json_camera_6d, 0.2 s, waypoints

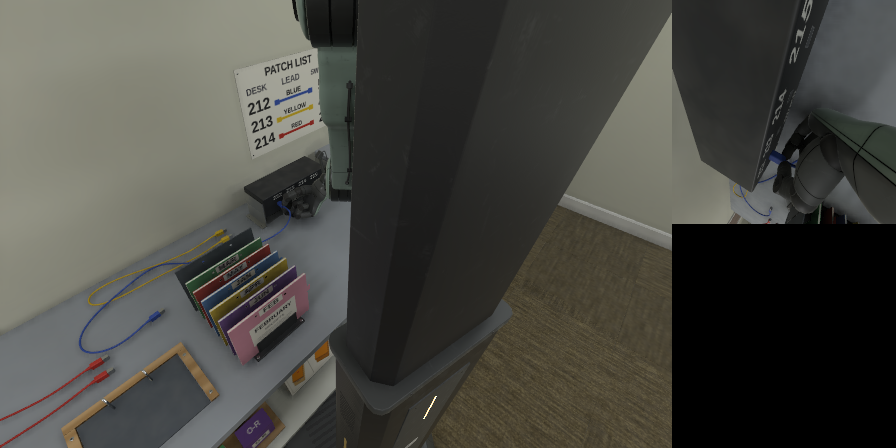R -181 -55 1067, -89 30 -34, -5 67 74, 0, tips 22 44 128, 24 69 132, 8 54 76, -14 52 67. Base. Camera 1552, 0 -74 -67
{"arm": {"position": [-0.181, -0.055, 1.067], "rotation": [-0.448, -0.675, 0.586, -0.050, 0.674, 0.737], "gripper": 0.000, "thumb": [0.022, 0.044, 0.128], "index": [0.024, 0.069, 0.132], "middle": [0.008, 0.054, 0.076], "ring": [-0.014, 0.052, 0.067]}, "base": [0.000, 0.000, 0.000]}

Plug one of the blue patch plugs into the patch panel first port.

{"arm": {"position": [-0.180, -0.053, 1.067], "rotation": [-0.453, -0.674, 0.584, -0.051, 0.673, 0.738], "gripper": 0.000, "thumb": [0.025, 0.064, 0.116], "index": [0.029, 0.047, 0.117], "middle": [0.008, 0.055, 0.075], "ring": [-0.014, 0.052, 0.067]}, "base": [0.000, 0.000, -0.001]}
